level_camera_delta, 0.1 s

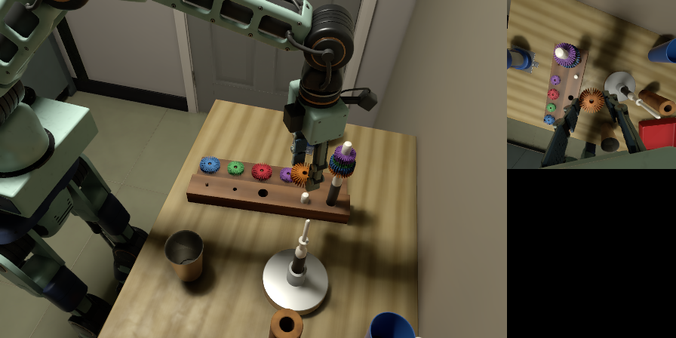R 108 569 474, 1 100 1, 35 1 -94, 53. Base. Camera 808, 1 77 64, 100 -1 0

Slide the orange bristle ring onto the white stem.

R503472455500500500495 B500500500
